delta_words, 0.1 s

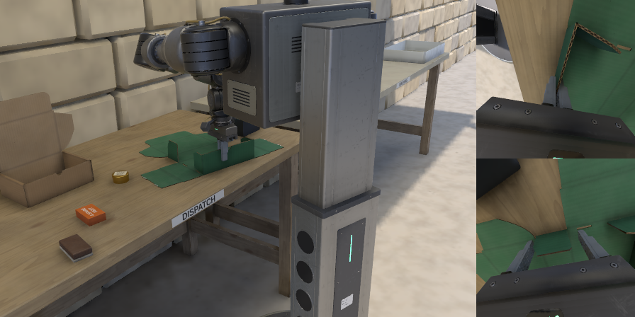R -75 599 1742, 0 100 0, 63 0 -78, 85. L -69 599 1513, 0 100 1, -63 -1 78, 3. Base. Camera 645, -1 37 93, 100 3 0

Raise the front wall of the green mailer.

R right 6 up 12 near 6 tipaway 0 close 1 L down 8 tipaway 0 close 2 B500500500
